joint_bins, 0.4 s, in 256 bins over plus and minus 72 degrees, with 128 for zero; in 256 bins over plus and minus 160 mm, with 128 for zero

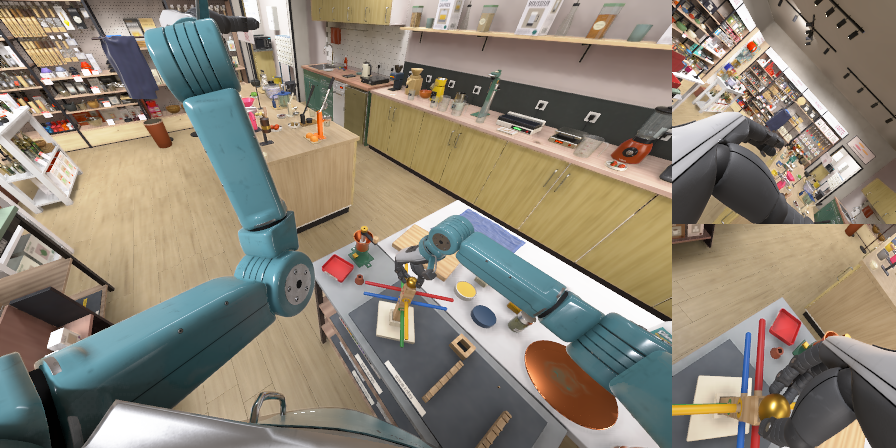R joints 47 29 -58 85 51 -73 -4, 470 -158 290, -17 -26 -95, 65 69 -31, 25, tips 15 24 124, 24 63 125, 5 65 125. L joints 55 -24 8 114 -44 -67 84, 568 267 835, 99 -15 5, -15 -99 0, 96, tips 15 12 123, 21 -106 124, 4 -106 125. Torso joints 691. Base. Camera 92 11 853, 72 9 -69, 13 -99 0

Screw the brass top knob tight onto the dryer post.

120 120 138 133 95 104 213 27 128 128 128 128 128 128 128 128 128 128 128 128 128 128 128 128 255 128 128 128 128 128 128 128 128 128 128 128 128 128
